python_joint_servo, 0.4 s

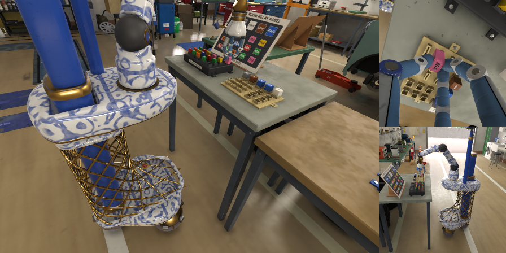R joints -45 39 -66 104 40 64 -36, 502 -19 978, 0 0 -100, 100 2 0, 7, tips 0 -23 146, 5 3 146, -5 3 146. Torso joints 533. Base. Camera -129 -655 1254, 44 64 -63, 85 -52 7
arm.servo_j([-0.792, 0.683, -1.157, 1.817, 0.695, 1.122, -0.627])
arm.gripper.move(0.007)
arm.move_thumb(0.000, -0.023, 0.146)
arm.move_index(0.005, 0.003, 0.146)
arm.move_middle(-0.005, 0.003, 0.146)
torso.move(0.533)
base.move(0.000, 0.000, 0.000)

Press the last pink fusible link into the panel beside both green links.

arm.servo_j([-1.011, 0.684, -1.163, 1.839, 0.708, 1.115, -0.433])
arm.gripper.move(0.029)
arm.move_thumb(0.000, 0.004, 0.131)
arm.move_index(-0.027, -0.015, 0.115)
arm.move_middle(0.027, -0.016, 0.115)
